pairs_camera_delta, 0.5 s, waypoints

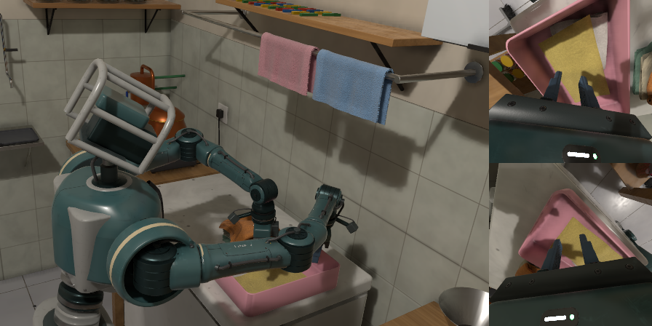R 209 270 1501, -11 85 52, -10 51 -85, 35. L 50 272 1455, -2 93 36, 7 -36 93, 33. Base. Camera 927, 8 -92 -39

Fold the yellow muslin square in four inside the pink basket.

R: position x=-2 y=+1 z=+0 rotation rx=-3.6 ry=+14.0 rz=+8.4 grip=+4 | L: position x=+21 y=-11 z=+34 rotation rx=-4.9 ry=+16.3 rz=+3.8 grip=+3 | base forward=+0 left=+0 turn_left=+0.0
